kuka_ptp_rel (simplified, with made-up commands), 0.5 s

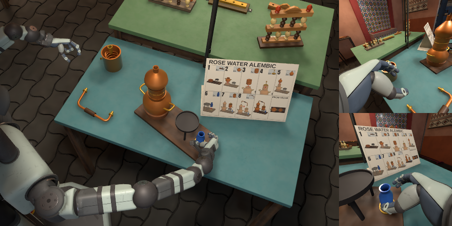R joints 96 39 39 47 -15 -28 -3, 712 -302 87, 18 73 -66, 97 -23 0, 55, tips 13 6 105, 20 73 106, 5 74 105, -8 34 55. L joints 130 83 70 100 56 -21 -42, 500 345 237, 5 -64 -76, -100 -9 1, 45, tips 12 -11 105, 20 -68 106, 5 -68 105, -8 -34 55. Torso joints 594. Base. Camera 120 -707 1427, 36 38 -85, 74 -67 1

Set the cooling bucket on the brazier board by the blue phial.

R: PTP_REL {A1 26.89, A2 11.24, A3 -13.24, A4 29.45, A5 8.42, A6 2.98, A7 -9.31}
R: GRIP(56.2)
L: PTP_REL {A1 -0.04, A2 -3.99, A3 -0.07, A4 10.40, A5 -0.39, A6 22.24, A7 23.35}
L: GRIP(45.0)
